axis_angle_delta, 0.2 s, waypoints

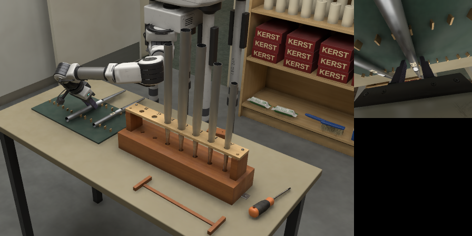R 548 -133 33, -53 0 -85, -1 -100 0, 36. Base. Camera 1604 1139 933, -68 -52 -51, -62 79 1

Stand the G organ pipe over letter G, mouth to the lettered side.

position: 0.0 0.0 -0.6; rotation: -0.03 -0.96 -0.27 0.1
base: 0.0 0.0 0.0
